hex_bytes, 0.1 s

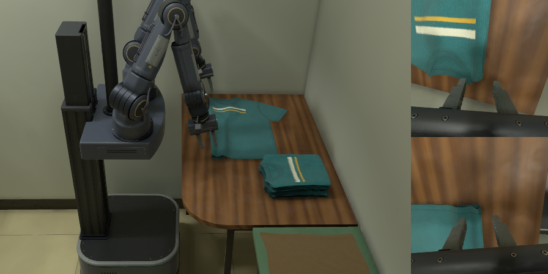R 49 1097 1540, 27 96 2, -96 27 -3, 44. L 38 1094 1979, 28 96 5, -96 29 -3, 44. Base. Camera 1163, 2 57 82, 100 -3 0

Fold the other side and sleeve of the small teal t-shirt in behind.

80B7D37CD7E87F98019AA8177EB7CB7CF80B80198A800800800
